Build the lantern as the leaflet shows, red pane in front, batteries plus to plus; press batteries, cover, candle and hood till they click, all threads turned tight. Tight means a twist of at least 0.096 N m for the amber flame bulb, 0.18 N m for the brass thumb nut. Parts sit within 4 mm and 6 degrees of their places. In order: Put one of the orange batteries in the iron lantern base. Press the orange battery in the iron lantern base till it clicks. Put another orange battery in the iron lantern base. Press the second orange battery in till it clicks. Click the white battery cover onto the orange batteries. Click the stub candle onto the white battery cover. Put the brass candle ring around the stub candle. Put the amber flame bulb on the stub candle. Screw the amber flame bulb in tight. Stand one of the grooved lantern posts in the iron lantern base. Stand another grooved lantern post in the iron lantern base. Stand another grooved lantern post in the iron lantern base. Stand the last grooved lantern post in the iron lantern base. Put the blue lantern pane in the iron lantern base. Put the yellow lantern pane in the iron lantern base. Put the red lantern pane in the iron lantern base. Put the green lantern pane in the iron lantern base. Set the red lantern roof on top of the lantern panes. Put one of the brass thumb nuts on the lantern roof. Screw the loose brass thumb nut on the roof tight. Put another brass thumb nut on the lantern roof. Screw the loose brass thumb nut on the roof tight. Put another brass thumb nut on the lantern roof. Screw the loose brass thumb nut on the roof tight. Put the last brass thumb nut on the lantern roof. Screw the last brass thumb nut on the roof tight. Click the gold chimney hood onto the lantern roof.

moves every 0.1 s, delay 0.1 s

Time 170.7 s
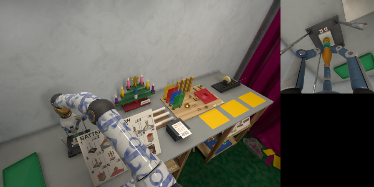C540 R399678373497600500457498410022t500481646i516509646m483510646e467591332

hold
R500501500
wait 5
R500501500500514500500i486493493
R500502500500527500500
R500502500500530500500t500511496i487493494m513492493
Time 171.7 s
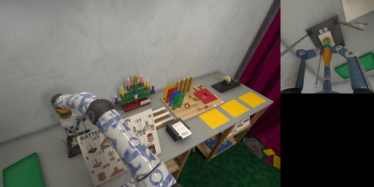C540 R399678373497600500450498413022t500481646i516509646m483510646e467591332

R499501500500527500500t500508497i490495496m510494495
R499501500500516500500t500503499i497498499m503498499
R500502500500506500500t500499500i500500499m499500500
R500502500i501501500
Rt500498500i501501500m498501500
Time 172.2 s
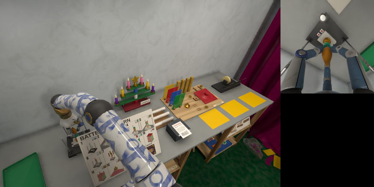C540 R399678373497600501422498438024t500479646i518509646m482510646e466590330

Rt500498500i502502500m498501500
Rm498501500
hold
Ri502501500
Rt500499500i502501500m499501500
hold
Rt500499500i501501500
Rt500499500m499500500
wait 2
R501500500500487498500
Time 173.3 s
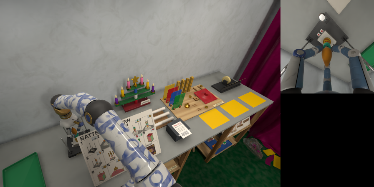C540 R399679373497600501422498437033t500475646i522512646m479512646e466590330

R501500500499473497500
R500501500499460498500
R500501500499451499500
R500501500500447500500
R500501500500446501500
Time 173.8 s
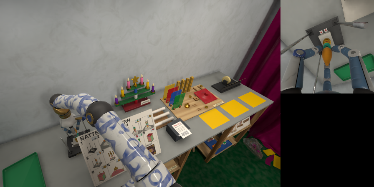C540 R399678373500600499466499406033t500475646i522512646m478512646e466593331

R500501500500445501500
R500501500500447500500
R500501500500458500500
R500501501500471500500t500502500i498499500m502499500
R500501500500485500500t500505500i496498500m504498500
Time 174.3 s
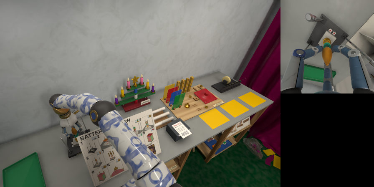C540 R399678373500600500556500417033t500475646i522512646m478512646e468595334

R500501500500495500500
Rt500505500i496498500m504498500
Rt500502500i496498500m504498500
Rt500501500i499500500m501500500
Rt500504498i495497498m506497497
Rt500509496i490494495m511494494
Rt500512495i487492493m514492493
Rt500511495
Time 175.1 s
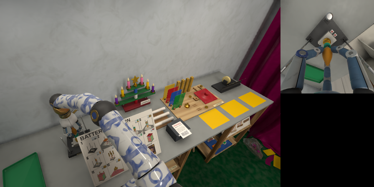C540 R399678373500600500566500425022t500481646i517510646m483510646e468595334

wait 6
R501501500500512500500
R502501500500527500500
R502501500500540500500
R501501500500549500500
R501501500500554500500
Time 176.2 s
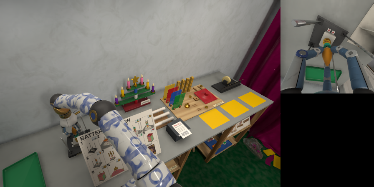C540 R399678373499600499528500404022t500481646i517509646m483510646e468594334

R501501500500555499500
R501501500500555499500
R501501500500552499500
R501501500500542500500
R501501500500529500500t500507497i491495495m509493495
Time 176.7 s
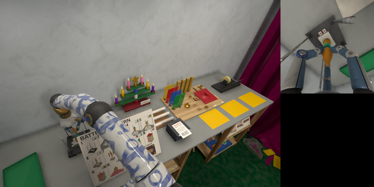C540 R399679373500600499436499423022t500481646i517509646m483510646e465593331

R501501500500516500500t500502499i497498499m503498499
Rt500499500i501500500m499500500
Ri501500500m499500500
Rt500498500i501501500m499501500
Rt500497500i502501500m498501500
R500501500t500497500i502501500
